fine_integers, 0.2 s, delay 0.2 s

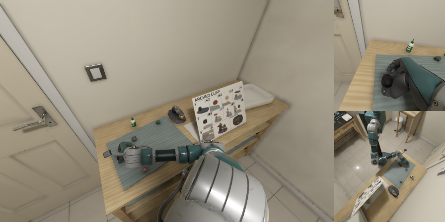R 506 -238 31, 38 27 -88, 67 -74 6, 50, tips 15 15 124, 24 79 126, 6 80 125, -10 40 66, -21 39 59. Base. Head -57 41. Camera 97 -75 673, 41 -63 -66, -84 -54 0
50572,-23797,3055,-27314,-10876,-7104,5010,1493,1470,12428,2387,7938,12574,632,8022,12513,-969,4017,6610,-2106,3897,5941,0,0,0,-9999,7201

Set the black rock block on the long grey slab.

50467,-23778,2513,-27315,-10870,-7107,4828,1488,1516,12429,2387,7748,12574,635,7804,12576,-1069,4017,6613,-2108,3897,6035,11,-17,-2,-9978,7199
